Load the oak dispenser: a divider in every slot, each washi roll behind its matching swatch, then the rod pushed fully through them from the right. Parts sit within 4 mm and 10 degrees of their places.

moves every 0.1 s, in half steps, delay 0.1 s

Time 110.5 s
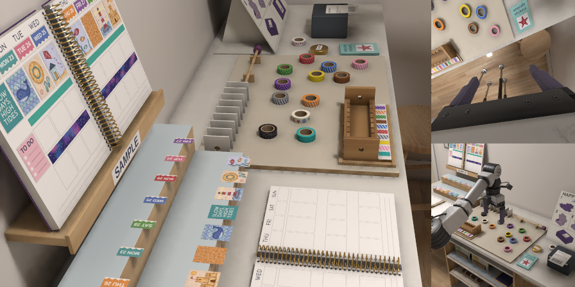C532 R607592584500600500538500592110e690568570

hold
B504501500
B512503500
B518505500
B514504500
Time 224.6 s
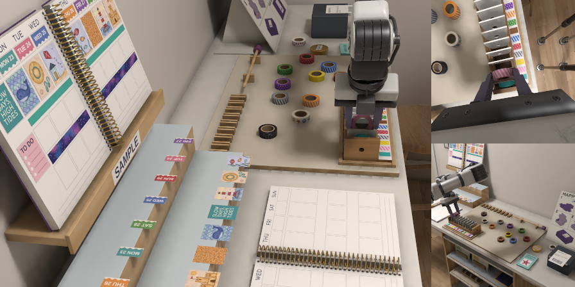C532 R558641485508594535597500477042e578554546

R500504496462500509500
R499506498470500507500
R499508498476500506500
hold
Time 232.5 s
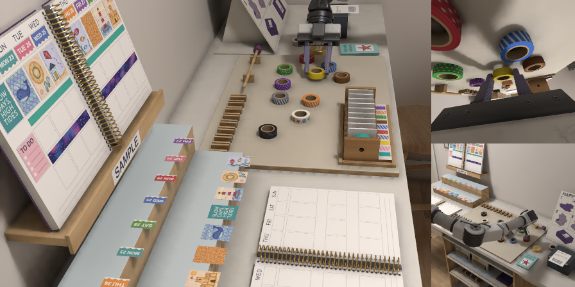C532 R551652575484576436597500477041e642597577

R506450420534500492500
R510454405540500491500
R510454398542498490500
R509454396540498491500
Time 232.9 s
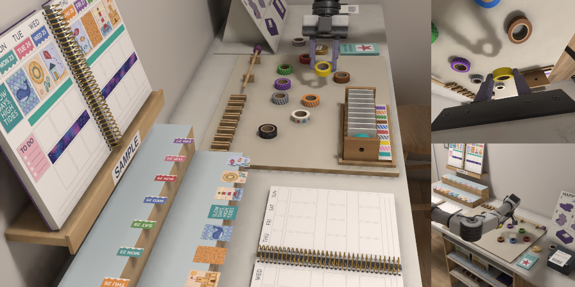C532 R552642557490590458597500477041e649585579

R510454398540500491500
R510458398542500490500
R511470395544500489500
R510484393544500489500e389426476
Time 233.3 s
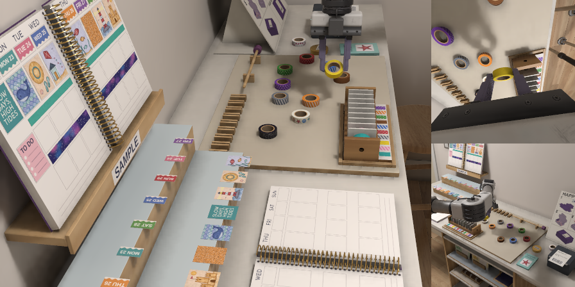C532 R555633533498600491597500477041e636561579

R512496393544500489500
R511502391546500490500
R511504391546500490500
R511504391545500488500
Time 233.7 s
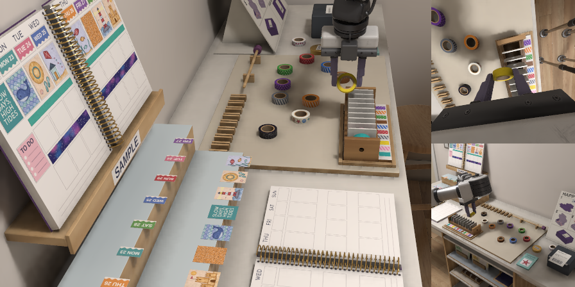C532 R557633513504598520597500478041e613551571

R512504397544502489500
R510506407538500491500
R506508438524500494500
R502508470512500496500
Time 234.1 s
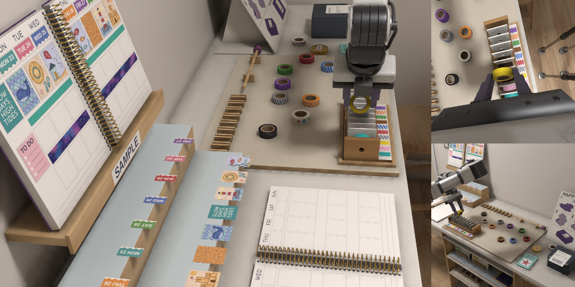C532 R559634492510587548597501478041e581547546

R501506493
hold
hold
hold
hold
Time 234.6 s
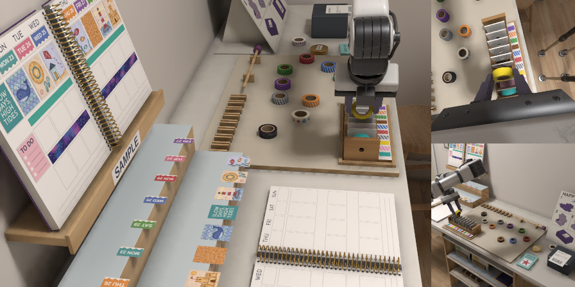C532 R559635491512586550597500477041e575548541

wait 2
R502508504500500500508
R503518505
R501522502498500501500
R500520496494500501500
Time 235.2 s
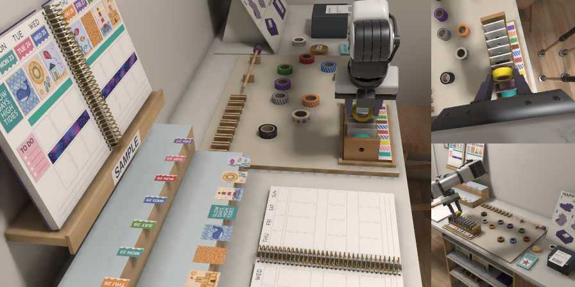C532 R559637491512586550597500477042e575549541

R499516494484500504500
R499514494472500508500
R498510492464500509500
R498504492460500509500
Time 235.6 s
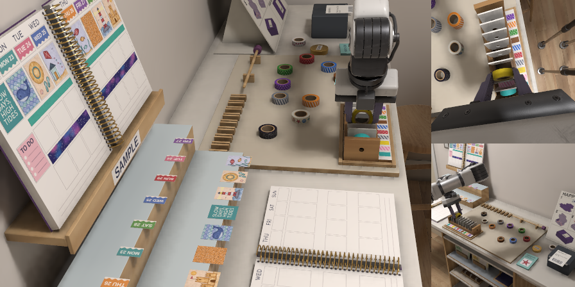C532 R559640490508592538597500477042e578552546

R497502495460500509500
R498504496462502509500
R498506496468502508500
R499508498476500506500
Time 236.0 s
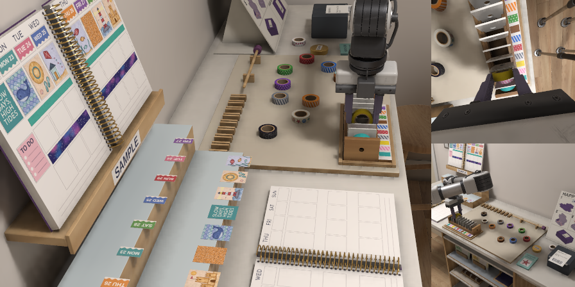C532 R559641490503599512597500477042e592556560

R499506498487500505500
hold
hold
R500502500496500500500
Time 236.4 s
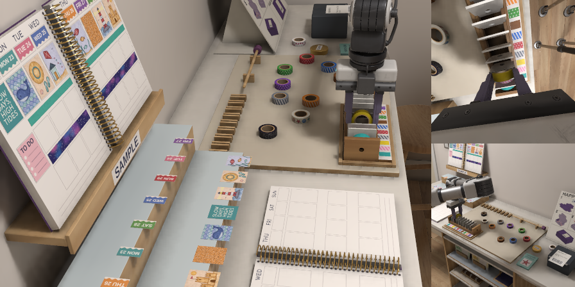C532 R559642490500600504597501477041e599559566

R501504502492500502500
R501510502
R500518500
R500526500e496520500
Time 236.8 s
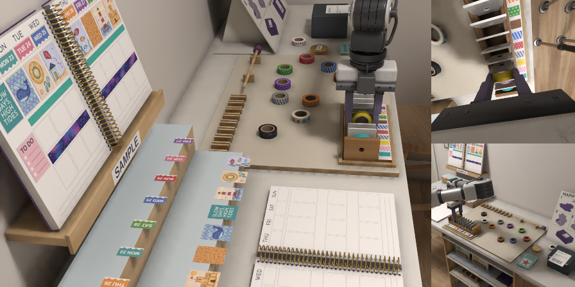C532 R559643490499600500597501477041e601561567

R500528500
R500522500
hold
R501502497500500500508
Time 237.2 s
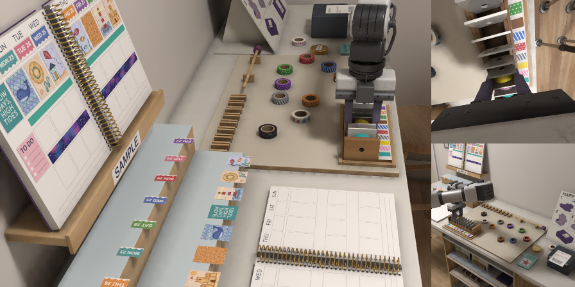C532 R559648491500600500597500477041e600564567

hold
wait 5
R499500498500500500534
hold
hold
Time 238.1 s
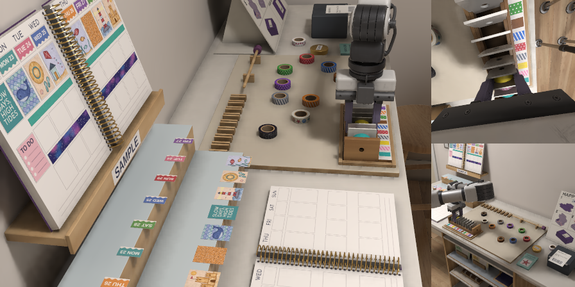C532 R559648490500600501597501477041e600564567

hold
hold
hold
hold
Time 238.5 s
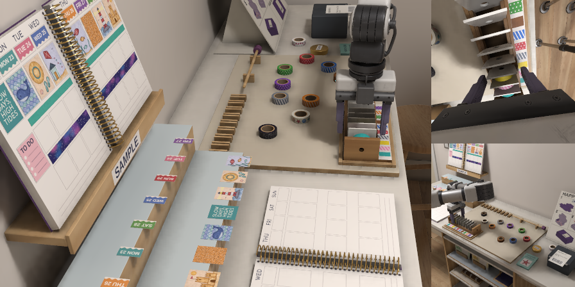C532 R559648490500600500597500477075e600564567

hold
hold
hold
hold
R501468502
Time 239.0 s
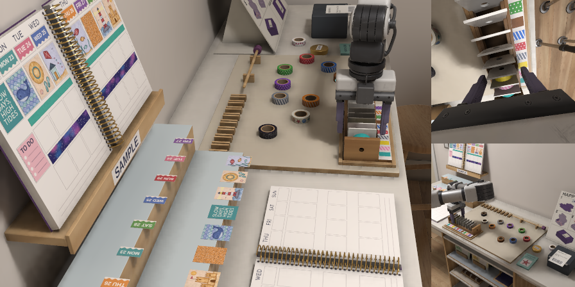C532 R559648490500600500597500477075e600564567

R499438503
R493440513496500500500
R483460529489500501500
R461478560478502505500
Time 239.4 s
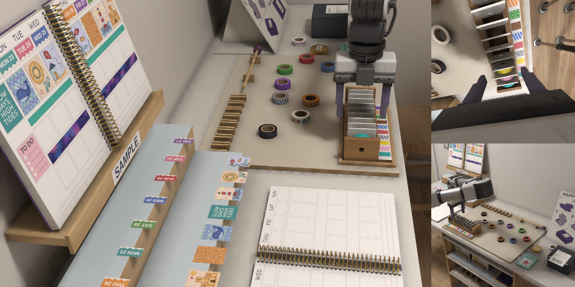C532 R558638492499600498597500477075e603559568

R445488589468502508500
R433494606463500510500
R433498609463500510480
R433510606463500510500
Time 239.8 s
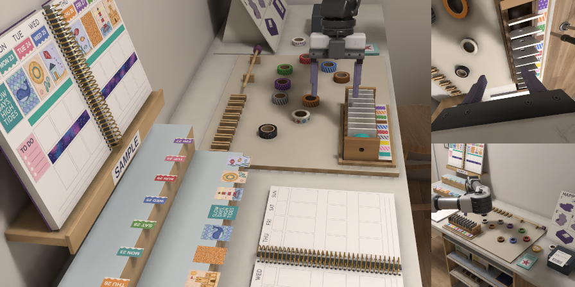C532 R547635510494597475597500477075e621567576

R436524603463500508500
R438536602463498508500
R437542600464500509500
R440546596467500510500
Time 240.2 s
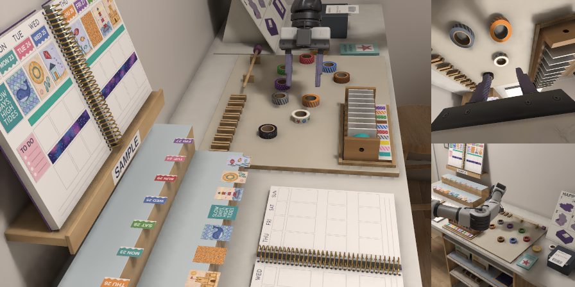C532 R533640532489586450597499477055e629584578

R446544587471500508500
R464534557480500506500
R482522527492500502500
R495508507498500501500
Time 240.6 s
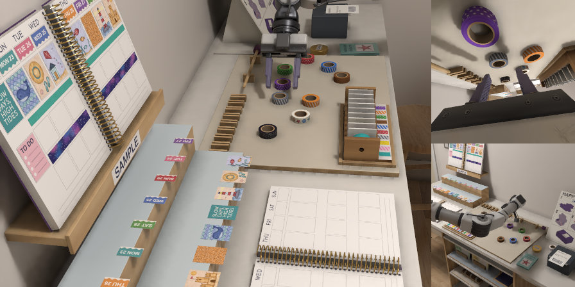C532 R524648548484574435597500477055e623597574

R498502501
hold
hold
hold
R499508498
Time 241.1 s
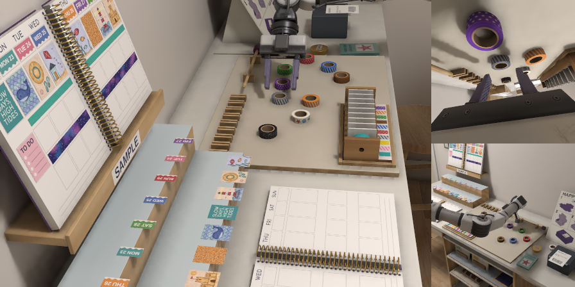C532 R523648548484574435597500477055e622598574

R497518499
R498530501
R498534501
R500526500
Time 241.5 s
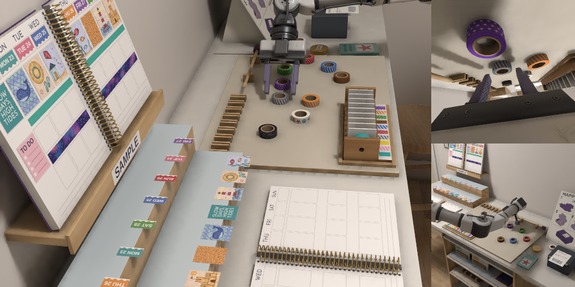C532 R523653548484574435597500477055e622599573

R499514498
R500506500
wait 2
R500502500502500499482
hold
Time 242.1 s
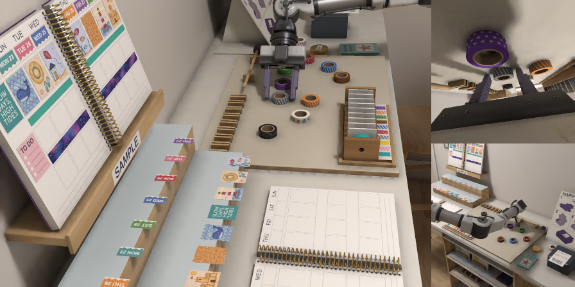C532 R523655548484574435597500477054e621601573

hold
hold
hold
hold
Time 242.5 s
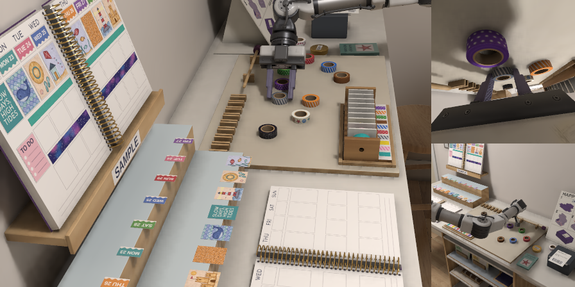C532 R523655548484575435597500477041e621601573

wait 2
R500488500
R504472495503500501500
R516456478514500497500
R530446458528500492500
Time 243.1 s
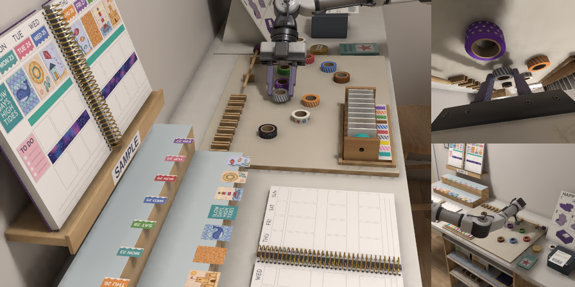C532 R524652547484576437597500476041e622600573

R540442439542498490500
R549444430548498489500
R554446425550500488500
R554448425550500488500
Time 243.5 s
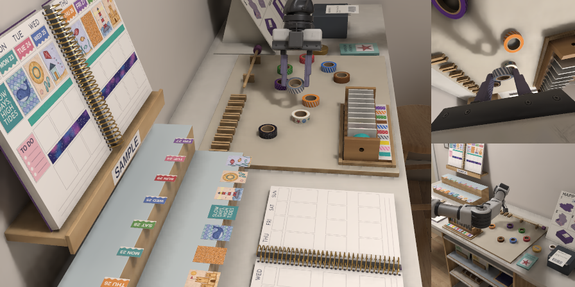C532 R533641534491592463597500477041e626583578

R554456425550500488500e456398484
R554466425550500488500
R552484426550500488500
R552498426551500485500
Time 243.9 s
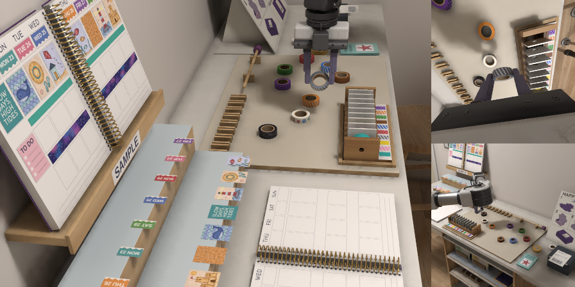C532 R544632519499600499597501477041e618561575

R552504426549500486500
R553504428550500488500
R552504430548500489500
R546504436544500489500
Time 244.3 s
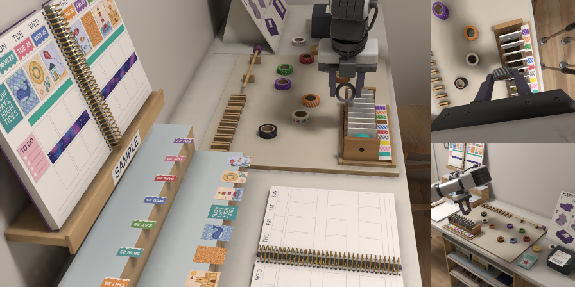C532 R555633503508594534597500478041e595548560

R530508458528500492500
R514510479513502495500
R504506495504502498500
hold
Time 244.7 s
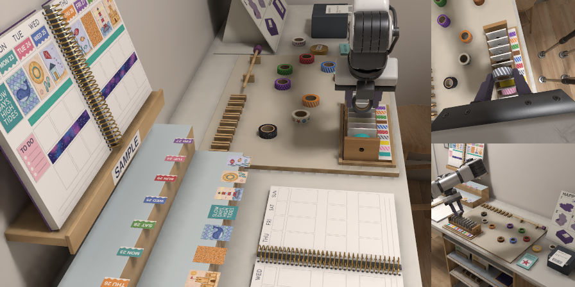C532 R560634496512585551597500477041e579547544

hold
hold
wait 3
R501510506500500500508
R503520510
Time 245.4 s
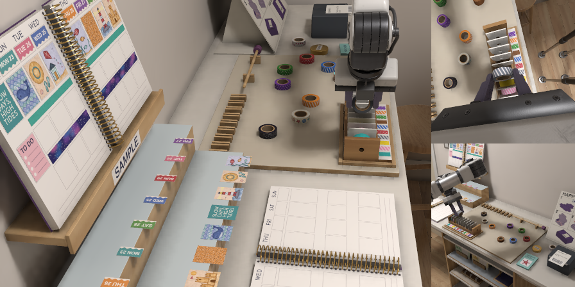C532 R560634496512586550597500477041e579547544

R501524506498500501500
R499520498494500501500
R499516494484500504500
R500514491472500508500
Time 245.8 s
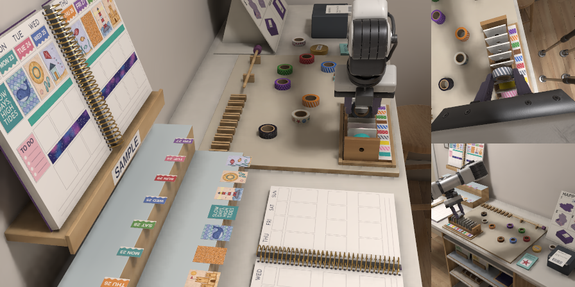C532 R560639496511587548597500477042e579549545

R499510494464500509500
R499506494460500509500
R500504496460500509500
R498502496462500509500
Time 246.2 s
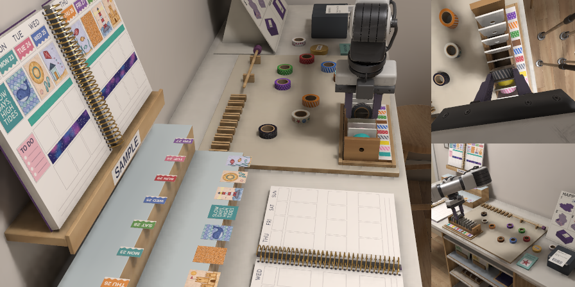C532 R560641495506597524597500477042e589552557

R499504498470500507500
R499508498476500506500
hold
hold
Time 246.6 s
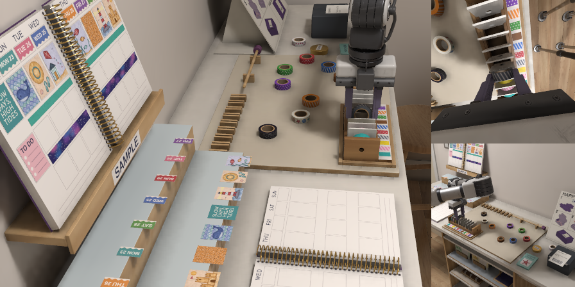C532 R560642495501600504597500477041e602557567

hold
R500502500496502502500
R500502504493502504500
R500510504
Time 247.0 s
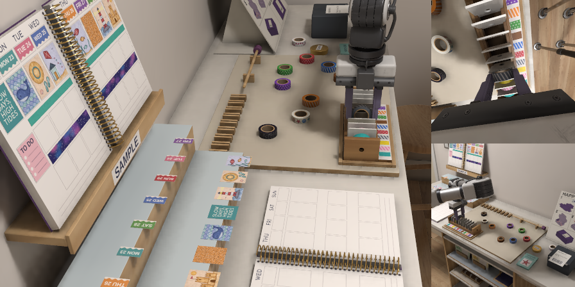C532 R560642495500600502597500477041e604558568

R501516502497500499500
R502526499
R500530500
R500522500
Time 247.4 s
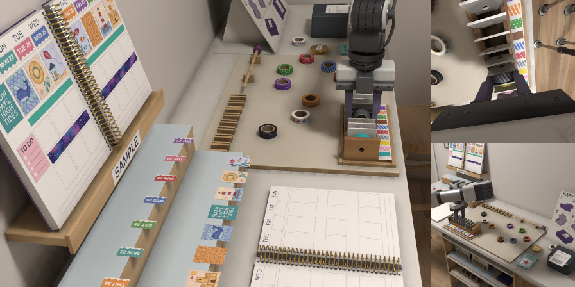C532 R561646496500600500597500477041e606561570

hold
hold
hold
R500500500500500500534
hold
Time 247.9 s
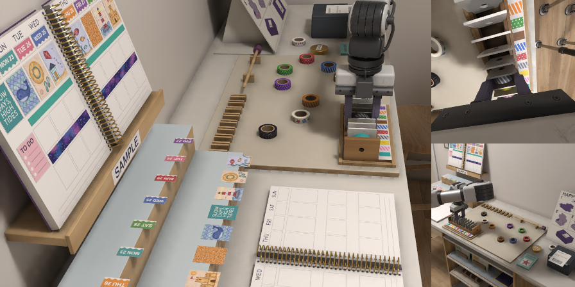C532 R560648496500600500597500477041e605562570

hold
hold
hold
hold
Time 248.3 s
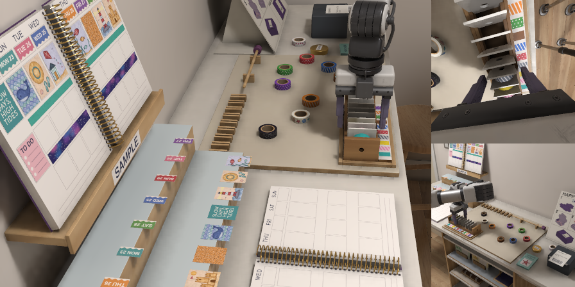C532 R560648496500600500597500477075e605562570

hold
hold
hold
hold
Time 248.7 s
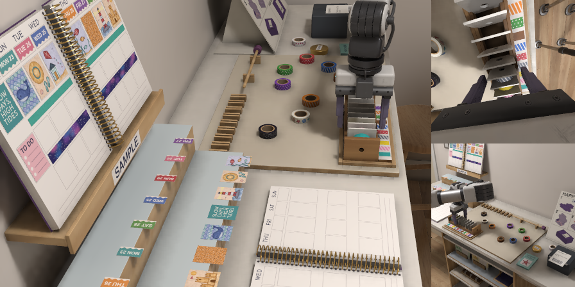C532 R560648496500600500597500477075e605562570

R500468500
R499438503
R498440514499502503500
R497460533496508505500
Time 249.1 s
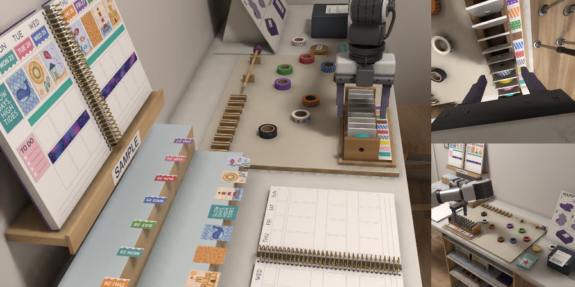C532 R560640496500600500597500477075e607559570

R492480572488516508500e595508536
R489490605484522513500e634526546
R486494622481526516500
R485496625481528516500
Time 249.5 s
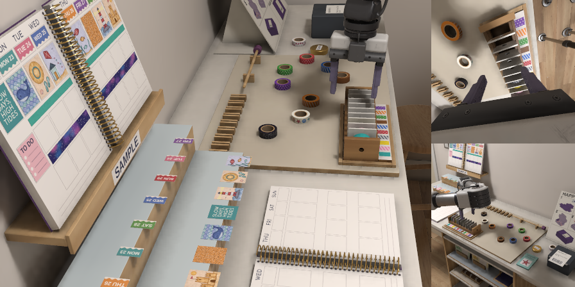C532 R559636513492599492593504465075e625559576

R485496627481528515500
R484498630481528515500
R486500629481528516500
R486504626481528516480
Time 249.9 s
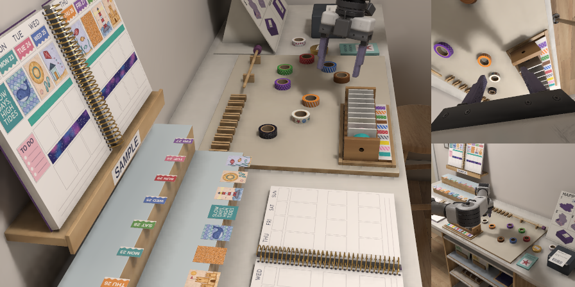C532 R555635539478596480584508446075e651566580

R485514625481528515500
R484524625481528515500
R485530625481528516500
R485530625481528516500
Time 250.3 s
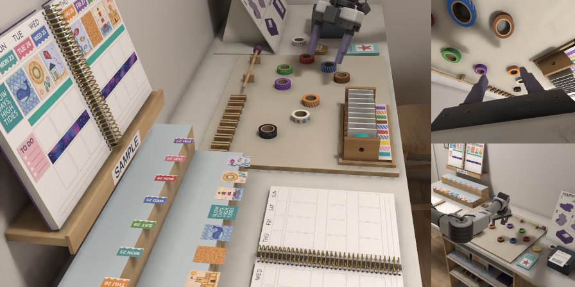C532 R552638566463589473570507429062e663577578

R485530625481528515500
R485530625481528515500
R485530620483526515500
R488530607484524513500
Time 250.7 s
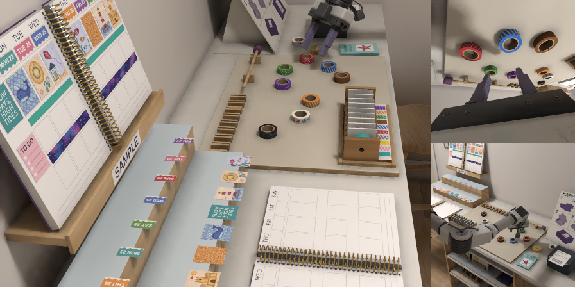C532 R550644592448580470554503416055e665590577

R492524572489516510500
R495518534496508505500
hold
hold
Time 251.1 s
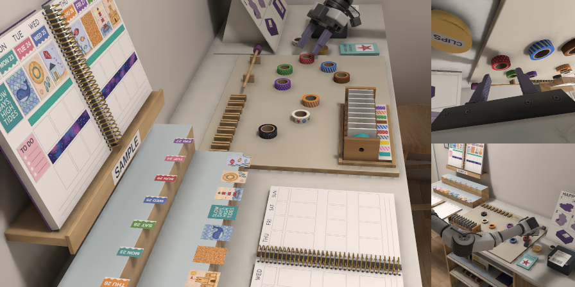C532 R548649606440574470545500411055e660597576

hold
hold
hold
R500508500
R500518500
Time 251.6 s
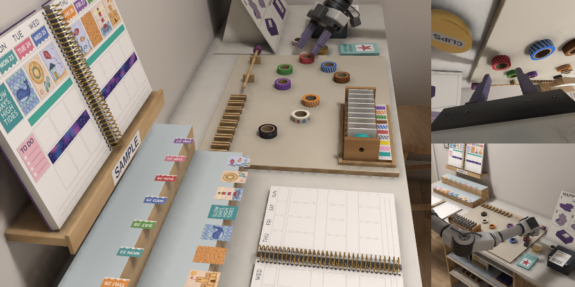C532 R548649605441575470545500411055e660597576

R500528500
R500532500
R500526500
R500514500498500501500
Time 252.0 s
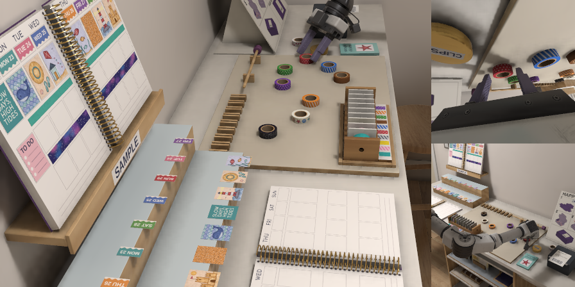C532 R548655606441575470545500411055e659600575

R500504500
hold
R500502500500502500482
hold
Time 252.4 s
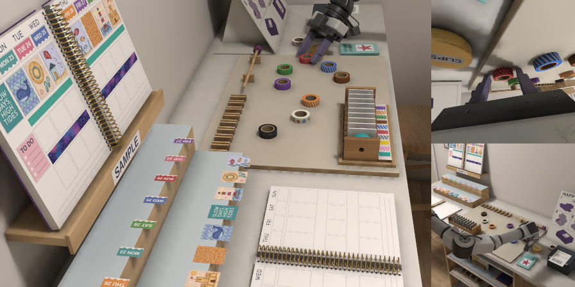C532 R548655606440574470545500411055e659601575

hold
hold
hold
hold
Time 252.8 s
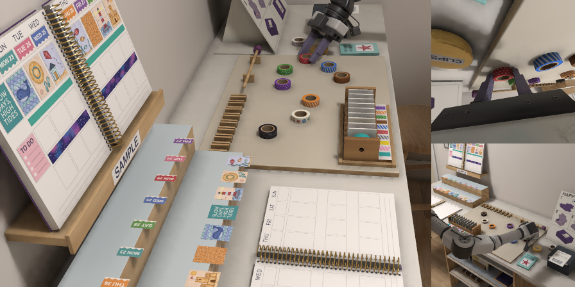C532 R548655606440574470544500410042e660601575

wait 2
R501488497
R502474490503498496500
R503460467510492493500
R508454437518486486500
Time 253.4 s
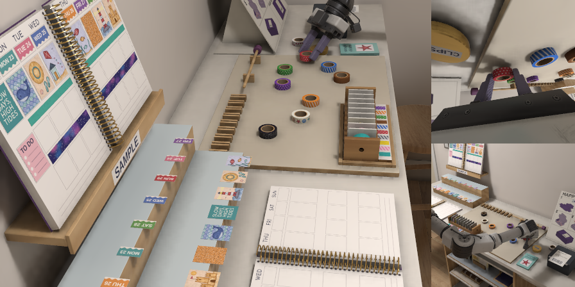C532 R549652604441576471545501411041e660599575

R512454410526480480500
R513456394530478475500
R514460387532476475500
R514460387532476475500
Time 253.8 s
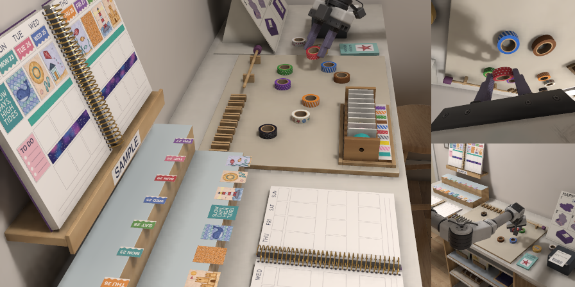C532 R551643585457588480558509419041e664585577

R515458389530476475500e465414507
R515460389530476475500
R515464389531476473500
R514472387531476473500
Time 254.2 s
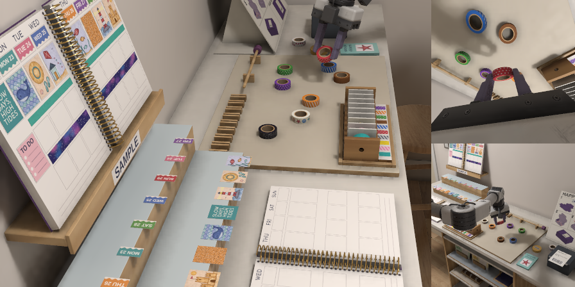C532 R554635561476597495573515433041e658566579

R513486385532476475500
R515498384532476475500
R516504384533476472500
R516504384533476472500e345470456
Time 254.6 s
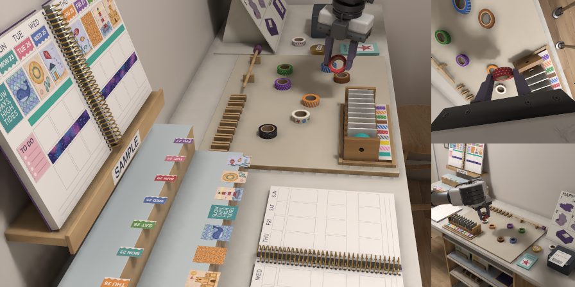C532 R557632537494599516586514450041e637550577

R515504384532476475500e342508451
R513502385532476475500e338518435
R513504390532478475500e338514413
R512506401528480476500e358494395
